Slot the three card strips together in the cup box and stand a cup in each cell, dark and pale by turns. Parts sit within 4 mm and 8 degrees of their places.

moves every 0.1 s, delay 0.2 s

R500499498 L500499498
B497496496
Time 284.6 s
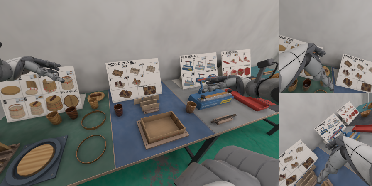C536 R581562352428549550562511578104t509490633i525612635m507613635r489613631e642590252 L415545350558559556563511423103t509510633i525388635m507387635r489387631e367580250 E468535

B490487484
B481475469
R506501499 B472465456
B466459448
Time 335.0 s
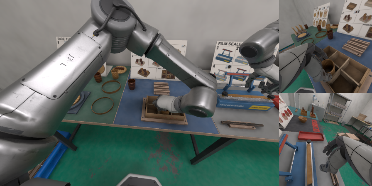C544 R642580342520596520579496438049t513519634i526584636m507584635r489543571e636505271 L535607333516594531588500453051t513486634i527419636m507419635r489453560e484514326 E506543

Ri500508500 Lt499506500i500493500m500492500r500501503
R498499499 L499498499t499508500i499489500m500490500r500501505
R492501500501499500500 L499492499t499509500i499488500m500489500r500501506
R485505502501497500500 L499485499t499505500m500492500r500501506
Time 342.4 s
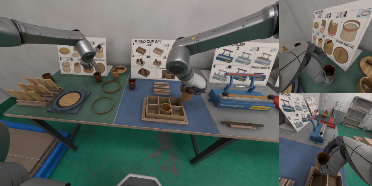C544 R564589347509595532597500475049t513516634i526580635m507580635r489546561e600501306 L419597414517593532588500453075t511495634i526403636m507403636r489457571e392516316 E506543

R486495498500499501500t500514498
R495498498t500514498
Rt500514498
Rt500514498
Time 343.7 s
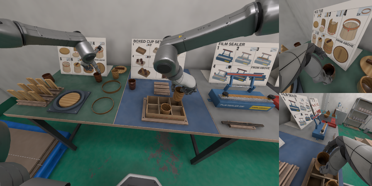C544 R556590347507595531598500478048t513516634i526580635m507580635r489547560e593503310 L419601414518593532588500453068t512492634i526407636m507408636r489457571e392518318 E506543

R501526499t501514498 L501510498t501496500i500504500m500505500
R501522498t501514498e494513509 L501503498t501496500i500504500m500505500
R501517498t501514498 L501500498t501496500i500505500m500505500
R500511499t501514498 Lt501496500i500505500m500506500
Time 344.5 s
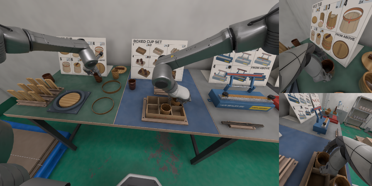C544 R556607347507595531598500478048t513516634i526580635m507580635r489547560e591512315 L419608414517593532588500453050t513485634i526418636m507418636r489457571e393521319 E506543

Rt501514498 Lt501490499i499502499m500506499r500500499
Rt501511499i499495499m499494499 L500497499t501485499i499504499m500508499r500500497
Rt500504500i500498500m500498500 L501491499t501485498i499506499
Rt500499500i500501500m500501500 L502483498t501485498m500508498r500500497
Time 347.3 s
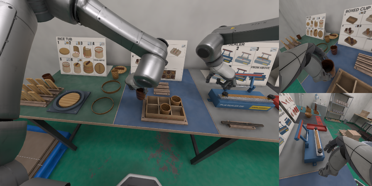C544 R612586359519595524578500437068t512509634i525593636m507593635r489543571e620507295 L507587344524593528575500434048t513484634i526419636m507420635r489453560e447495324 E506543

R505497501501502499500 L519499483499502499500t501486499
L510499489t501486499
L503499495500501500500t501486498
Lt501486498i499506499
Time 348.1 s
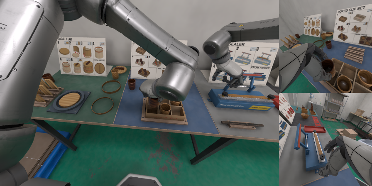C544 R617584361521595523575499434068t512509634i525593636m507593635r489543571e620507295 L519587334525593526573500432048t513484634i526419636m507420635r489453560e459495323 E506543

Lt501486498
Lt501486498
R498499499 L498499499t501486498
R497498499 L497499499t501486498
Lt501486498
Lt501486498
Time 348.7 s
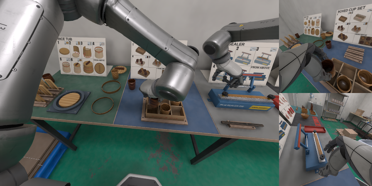C544 R617585361521595523575499434068t512509634i525593636m507593635r489543571e620507295 L519587334525593526573500432048t513484634i526419635m507420635r489453560e458495323 E506543

Lt501486498
Lt501486498
L499502499500500501500t501486498
R499499499 L500507499499500502500t501486498
L501514499498500502500t501486498
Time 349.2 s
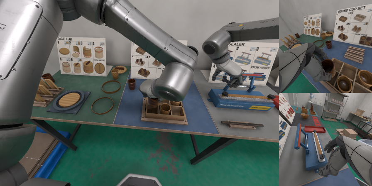C544 R617584361521595523575499434068t512509634i525593636m507593635r489543571e620507295 L519587334525593526573500432048t513484634i526419635m507420635r489453560e458495323 E506543

L500521499t501486498
L499526499t501486498
L499528499t501486498
L499524499t501486498
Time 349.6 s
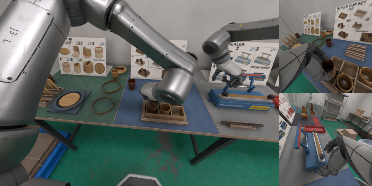C544 R617584361521595523575499434068t512509634i525593636m507593635r489543571e620507295 L519595334523594525573500432048t513484634i526419635m507420635r489453560e462500326 E506543

L499519499t501486498
L499514499t501486498
L498510498t501486499
L499506499t501486499
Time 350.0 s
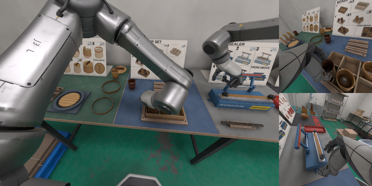C544 R617584361521595523575499434068t512509634i525593636m507593635r489543571e620507295 L519605334523594525573500432048t513484634i526419635m507420635r489453560e466507328 E506543

Lt501486498
Lt501486498
Lt501486498
Lt501486498
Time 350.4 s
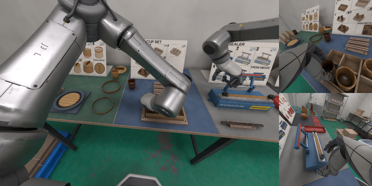C544 R617584361521595523575499434068t512509634i525593636m507593635r489543571e620507295 L519607334523594525573500432048t513484634i526419635m507420635r489453560e467508329 E506543

Lt501493499i499503499m500504499
Lt500501500i500501500m500501500
Li500499500m500499500
hold
Lt500500501i500499500m500499500
Lt500501500i500499500m500499500
Lt499504500i500495500m500494500
Lt499506499i500490500m500490500r500502505
L499495499t499508500i500488500m500488500
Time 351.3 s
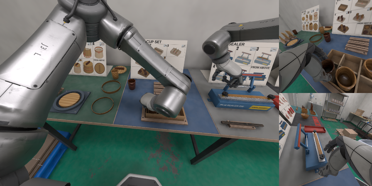C544 R617584361521595523575499434068t512509634i525593636m507593635r489543571e620507295 L519607334523594525573500432053t512487634i526417635m507417635r489453560e467508329 E506543

L499487499t499507500i500491500m500491500r500501506
L498479501t499503500r500501506
L496474503r500501505e488482493
L491478511i499499500r500501504
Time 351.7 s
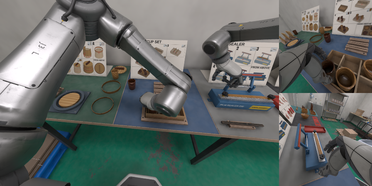C544 R617584361521595523575499434068t512509634i525593636m507593635r489543571e620507295 L519603334523594525573500432074t511495634i526404636m507404635r489455566e464505328 E506543

L486486523r500501502
L479495534
L475499542
L473501546
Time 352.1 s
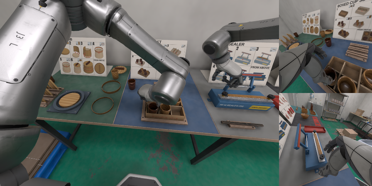C544 R616584361521595523575499434068t512509634i525593636m507593635r489543571e620507295 L515596342523594525573500432075t511495634i525403636m507404635r489457571e454500327 E506543

L472500546
L472500545
L473500545502500499500
L473501546e475509501
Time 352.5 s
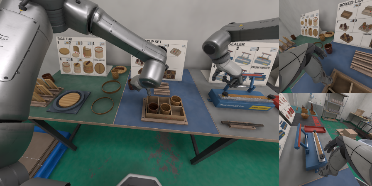C544 R617584361521595523575499434068t512509634i525593636m507593635r489543571e620507295 L504597361523594524573500432075t511495634i525403636m507404635r489457571e439503329 E506543

L473501546e478509501
L475500542
L478500536
L483500526
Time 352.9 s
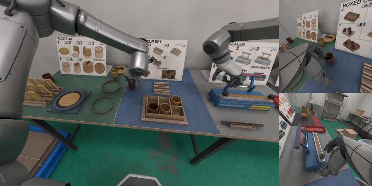C544 R617584360521595523575499434068t512509634i525593636m507593635r489543571e620507295 L493597381523594525573500432075t511495634i525403636m507404635r489457571e428507329 E506543

L489500517
L495499509
hold
L499499499
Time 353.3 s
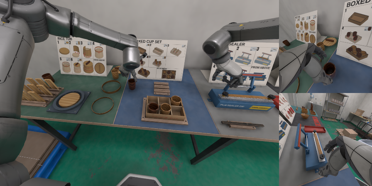C544 R617584360521595523575499434068t512509634i525593636m507593635r489543571e621507295 L487598391524594525573500432075t511495634i525403636m507404635r489457571e425509329 E506543

hold
hold
hold
L501505500t500497500i500503500m500504500
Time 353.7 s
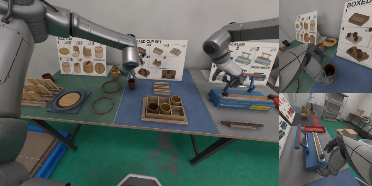C544 R617584360521595523575499434068t512509634i525593636m507593635r489543571e620507295 L487598392524594526573500432075t511495634i525403636m507404635r489457571e425509329 E506543

L501511500t501496500i500504500m500505500
L501518499t501496500i500504500m500505500
L500521499t501496500i500504500m500505500
L500517499t501496500i500504500m500505500
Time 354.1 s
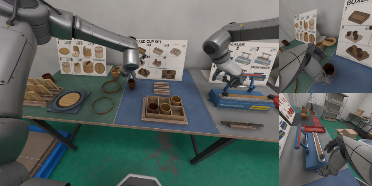C544 R617584360521595523575499434068t512509634i525593636m507593635r489543571e620507295 L487602392523594525573500432068t512492634i525407636m507408635r489457571e426512331 E506543

L499510499t501496500i500505500m500505500
L499504499t501496500i500505500m500505500
Lt501496500i500505500m500505500
Lt501496500i500505500m500505500
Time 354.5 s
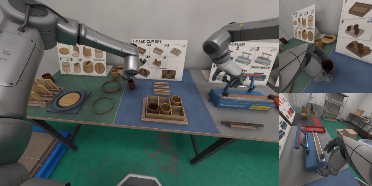C544 R617584360521595523575499434068t512509634i525593636m507593635r489543571e620507295 L487608392524594525573500432057t512487634i525413636m507414635r489457571e427515332 E506543

Lt501496500i500505500m500505500
Lt500501500i500505500m500501500
Li500505500
Lt500496500i500501500m500502499
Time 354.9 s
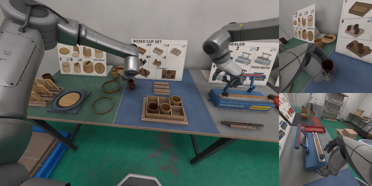C544 R617584360521595523575499434068t512509634i525593636m507593635r489543571e620507295 L487608392524594526573500432051t513486634i525419636m507418636r489457571e427515332 E506543

Lt501489499i500502499m500505498r500500498
L499498499t501484498i500504499m500507498r500500497
L499492499t501485498i500506499r500500497
L500484498t501486498i499507499m500508498r500500497
L504480494t501486498r500500497
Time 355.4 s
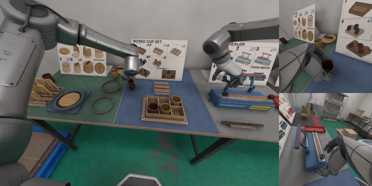C544 R617584360521595523575499434068t512509634i525593636m507593635r489543571e620507295 L487607392524594526573500432048t513484634i526419635m507419635r489457569e427514332 E506543

L510480490t501486498r500500497
L520484482t501486498r500500497e516489498
L530488473t501486498r500499497
L536490468t501486499m499508499r500499497
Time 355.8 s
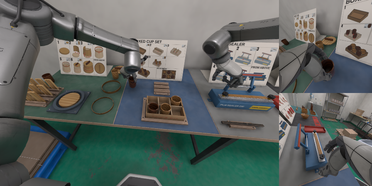C544 R617584360521595523575499434068t512509634i525593636m507593635r489543571e621507295 L491599389524594526573500432048t513484634i525419635m507419635r489457565e429509330 E506543

L538489466t501486499
L538489466499500499500t501486498r500499498
L537489466t501486498
L538489466t501486498m500507498r500499499
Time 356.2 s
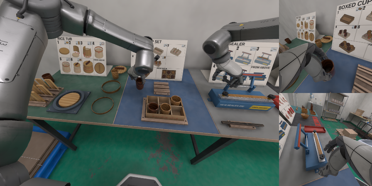C544 R617584360521595523575499434068t512509634i525593636m507593635r489543571e620507295 L506595376524594526573500432048t513484634i525419635m506419636r489456562e442505330 E506543

L538489465t501486498r500498499
L538489466t501486498
L536490468t501486498e537494492
L531491472t501486498
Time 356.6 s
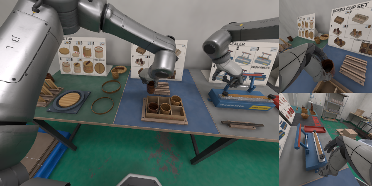C544 R617584360521595523575499434068t512509634i525593636m507593635r489543571e620507295 L523591362524594525573500432048t513484634i525419635m506419635r489454560e457502328 E506543

L525492476t501486498
L516494483t501486498
L509497490t501486498
L504498495t501486498
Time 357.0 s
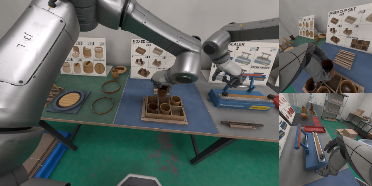C544 R616584361521595523575499434068t512509634i525593636m507593635r489543571e620507295 L535588351524594525573500432048t513484634i525419635m506419635r489453560e468500324 E506543

Lt501486498
Lt500486498
Lt500486498
Lt500486498
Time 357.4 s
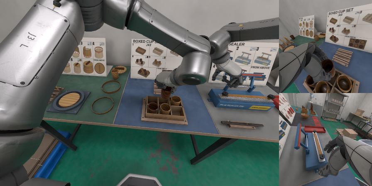C544 R616584361521595523575499434068t512509634i525593636m507593635r489543571e620507295 L537587349524594525573499432048t513484634i525419635m506419635r489453560e469500324 E506543

Lt500486498
L499500499t500486498
L499505499500500501500t500486498
L500511499500500502500t500486498
L500518499t500486498
L499524499500499501500t500486498
L499527499t500486498
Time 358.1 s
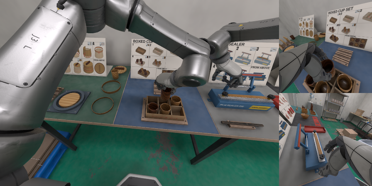C544 R617584361521595523575499434068t512509634i525593636m507593635r489543571e620507295 L538591349523594525573500432048t513484634i525419635m507419635r489453560e472503325 E506543

L499526500t500486498
L499521499t500486498
L499516499t500486498
L499511499t500486498
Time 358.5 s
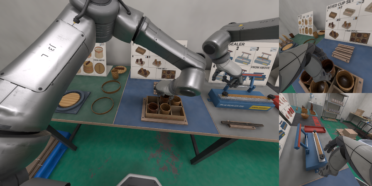C544 R616584361521595523575499434068t512509634i525593636m507593635r489543571e620507295 L537602349522594525574501432048t513484634i525419635m506419635r489453560e475510327 E506543

L499507499t500486498
L499503499t500486498
Lt500486498
L498500499t500486498
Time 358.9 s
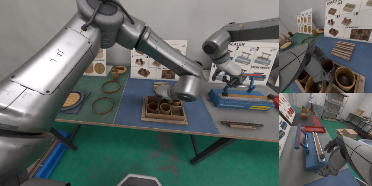C544 R616584361521595523575499434068t512509634i525593636m507593635r489543571e620507295 L538607349522594525574501432048t513484634i525419635m507419635r489453560e476512328 E506543

Lt500486498
Lt500490499i500505500m500506499
Lt500496500i500502500m500502500
Lt500501500i500499500m500499500
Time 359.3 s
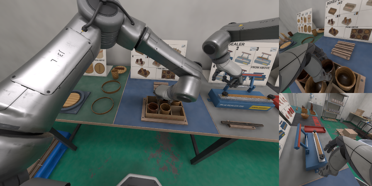C544 R616584361521595523575499434068t512509634i525593636m507593635r489543571e620507295 L537607349522594525574501432048t513484634i525419635m507419635r489453560e476512328 E506543

hold
Li500499500m500499500
Lt500501500i500499500m500499500
Lt500503500i500497500m500497500
Lt499506500i500492500m500492500r500502503
L499498499t499506500i500491500m500491500r500503506
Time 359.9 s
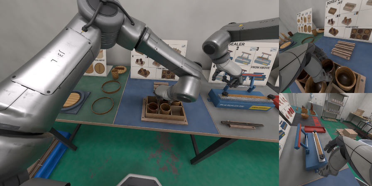C544 R616584361521595523575499434068t512509634i525593636m507593635r489543571e620507295 L537607349522594525574501432052t513486634i526417636m507417636r489453560e476512328 E506543

L499492499t500503500r500503507
L499484499r500501506
L499476497t500499500r500500505
L499473492
